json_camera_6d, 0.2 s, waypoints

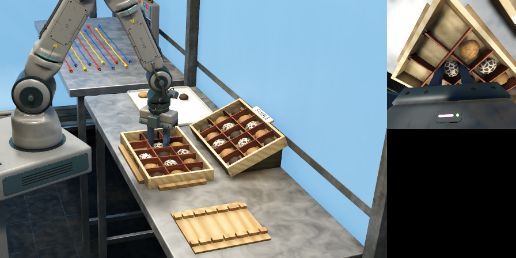R -109 53 1884, -3 91 41, 91 20 -36, 39. Base. Camera 1706, 4 -91 -41
{"arm": {"position": [-0.109, 0.053, 1.884], "rotation": [0.413, -0.365, 0.835, 0.910, 0.196, -0.365], "gripper": 0.039}, "base": [0.000, 0.000, 0.000]}

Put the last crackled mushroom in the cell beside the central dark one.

{"arm": {"position": [-0.108, 0.053, 1.885], "rotation": [0.413, -0.365, 0.835, 0.910, 0.196, -0.365], "gripper": 0.043}, "base": [0.000, 0.000, 0.000]}
